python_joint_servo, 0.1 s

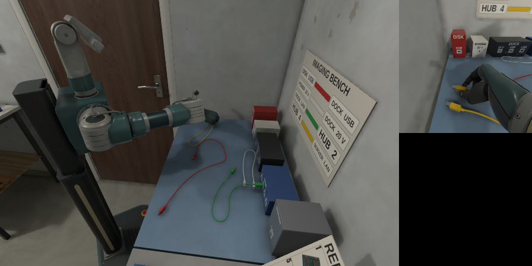R joints 88 0 -114 76 -144 82 -21, 673 100 857, 56 25 -79, 56 -82 14, 1, tips 16 36 125, 16 58 125, 6 44 66, -9 41 58, -21 40 53. Torso joints 639. Base. Camera 118 -778 1509, 37 72 -59, 89 -46 -1
arm.servo_j([1.530, 0.006, -1.991, 1.327, -2.511, 1.427, -0.367])
arm.gripper.move(0.001)
arm.move_thumb(0.016, 0.036, 0.125)
arm.move_index(0.016, 0.058, 0.125)
arm.move_middle(0.006, 0.044, 0.066)
arm.move_ring(-0.009, 0.041, 0.058)
arm.move_little(-0.021, 0.040, 0.053)
torso.move(0.639)
base.move(0.000, 0.000, 0.000)

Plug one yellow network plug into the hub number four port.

arm.servo_j([1.544, 0.011, -1.984, 1.340, -2.501, 1.434, -0.374])
arm.gripper.move(0.000)
arm.move_thumb(0.017, 0.043, 0.122)
arm.move_index(0.017, 0.052, 0.123)
arm.move_middle(0.006, 0.044, 0.065)
arm.move_ring(-0.010, 0.042, 0.057)
arm.move_little(-0.021, 0.041, 0.052)
